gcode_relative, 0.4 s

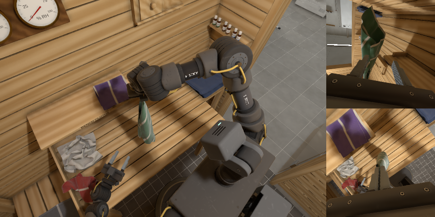R 492 -42 535, 26 -17 -95, -55 -84 0, 2. L 473 156 203, 34 -94 9, 94 34 0, 60. Base. Camera 110 244 1189, 36 -40 -85, -72 -70 2

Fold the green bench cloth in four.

T1 G91 G1 X1.3 Y-15.9 Z-4.6 A0.7 B0.5 C-16.4 S2.1
T2 G91 G1 X-9.0 Y-23.2 Z-9.4 A-1.2 B-0.4 C3.4 S57.6
